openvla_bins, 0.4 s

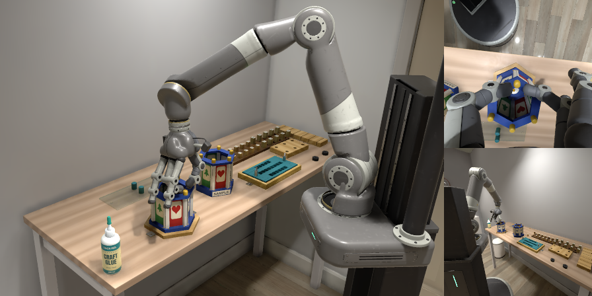R -108 118 1316, 6 96 28, -62 25 -75, 17, tips 0 -22 158, 30 102 173, 0 19 160, -30 101 173. Base. Camera 788, 4 -91 -40

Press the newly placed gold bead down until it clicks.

129 127 126 151 122 144 36 128 128 128 128 138 121 128 128 128 128 137 121 128 128 128
